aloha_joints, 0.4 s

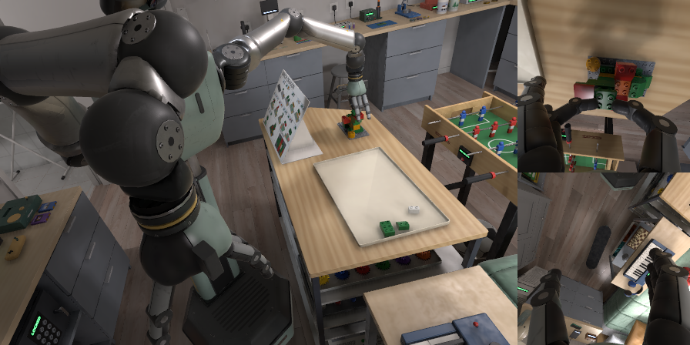R joints 136 12 -146 57 -84 59 25, 631 -263 1284, 0 0 -100, 0 100 0, 126, tips 0 -75 145, 23 74 147, 0 74 147, -23 74 147. L joints 61 107 -99 65 -57 25 21, 148 803 915, 5 -4 -100, -83 56 -6, 17, tips 0 20 129, 23 -87 141, 0 -15 131, -23 -87 141. Torso joints 802. Base. Camera 870 -324 1631, -65 47 -60, 68 71 -17
[1.065, 1.863, -1.734, 1.141, -0.996, 0.443, 0.365, 0.14, 0.000, 0.020, 0.129, 0.023, -0.087, 0.141, 0.000, -0.015, 0.131, -0.023, -0.087, 0.141, 2.365, 0.203, -2.550, 1.001, -1.474, 1.033, 0.442, 1.00, 0.000, -0.075, 0.145, 0.023, 0.074, 0.147, 0.000, 0.074, 0.147, -0.023, 0.074, 0.147, 0.802, 0.000, 0.000, 0.000]

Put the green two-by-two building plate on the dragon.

[1.063, 1.851, -1.749, 1.145, -0.982, 0.428, 0.382, 0.02, 0.000, 0.017, 0.128, 0.023, -0.087, 0.141, 0.000, -0.011, 0.129, -0.023, -0.088, 0.140, 2.365, 0.203, -2.550, 1.001, -1.474, 1.033, 0.443, 1.00, 0.000, -0.075, 0.145, 0.023, 0.074, 0.147, 0.000, 0.074, 0.147, -0.023, 0.074, 0.147, 0.802, 0.000, 0.000, 0.000]
